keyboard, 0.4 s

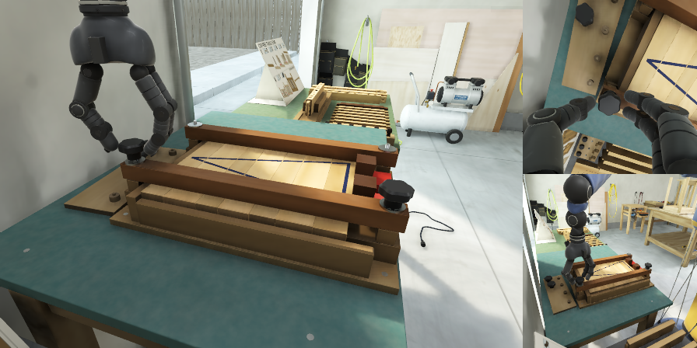R -207 178 456, 0 100 0, 100 0 1, 46, tips 0 -35 177, 15 33 178, -15 33 178. Base. Camera 310, 0 46 89, 100 -1 0

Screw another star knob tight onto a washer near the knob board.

> d14 f1 w15
